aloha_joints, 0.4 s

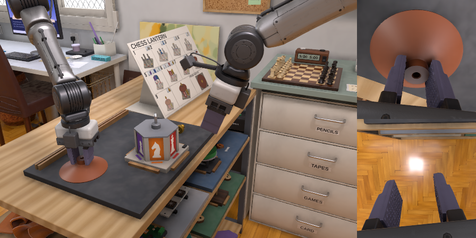R joints 73 27 -134 121 42 -40 6, 256 -77 206, -11 30 -95, 94 34 0, 44. L joints 37 46 -125 109 12 -54 -43, 127 249 54, 0 0 -100, 50 -87 0, 29. Torso joints 671. Base. Camera -287 -407 513, 71 56 -43, 61 -79 -2
[0.640, 0.799, -2.179, 1.897, 0.202, -0.941, -0.750, 0.30, 1.276, 0.463, -2.343, 2.109, 0.733, -0.696, 0.102, 0.46, 0.671, 0.000, 0.000, 0.000]

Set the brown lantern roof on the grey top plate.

[0.723, 0.845, -2.197, 2.013, 0.251, -0.992, -0.821, 0.24, 1.277, 0.463, -2.343, 2.108, 0.734, -0.695, 0.101, 0.46, 0.671, 0.000, 0.000, 0.000]
